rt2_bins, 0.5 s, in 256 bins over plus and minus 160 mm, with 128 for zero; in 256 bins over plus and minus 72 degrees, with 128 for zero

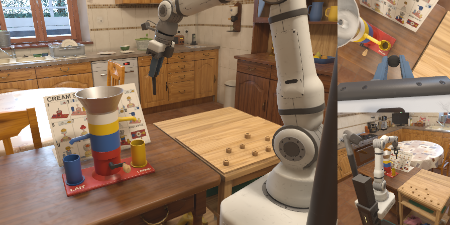R 584 97 378, 31 14 -94, 41 -91 0, 24. Base. Camera -256 676 582, 75 -57 -33, -61 -79 -3

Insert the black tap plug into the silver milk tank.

0 147 210 171 128 128 128 253 128 128 128
